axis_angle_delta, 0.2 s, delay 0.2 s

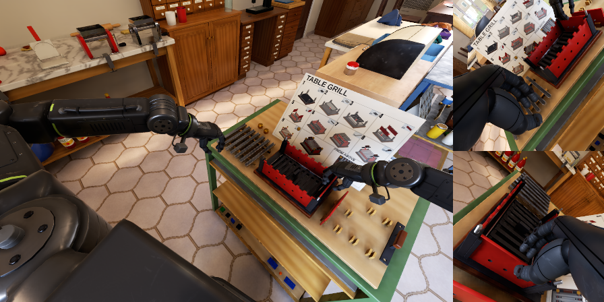R 557 -103 122, 1 5 -100, 39 92 5, 18, tips 13 24 105, 20 55 106, 5 55 106, -8 34 54, -18 33 47. L 431 259 214, 8 -6 -99, -82 57 -10, 16, tips 13 -25 104, 20 -53 105, 5 -54 105, -8 -34 55, -18 -33 50. Base. Head 29 49. Camera 122 39 639, 57 32 -75, 49 -87 0

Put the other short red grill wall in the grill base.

right position: -2.7 -3.6 1.2; rotation: -0.51 -0.82 0.26 14.3; gripper: 1.8; thumb: 0.0 0.0 0.0; index: 0.0 0.0 0.0; middle: 0.0 0.0 0.0; ring: 0.0 0.0 0.1; little: 0.1 -0.1 0.3
left position: 0.0 0.0 0.0; rotation: 0.69 -0.72 0.12 0.1; gripper: 1.6; thumb: 0.0 -0.1 0.1; little: 0.0 0.0 0.0
base: 0.0 0.0 0.0
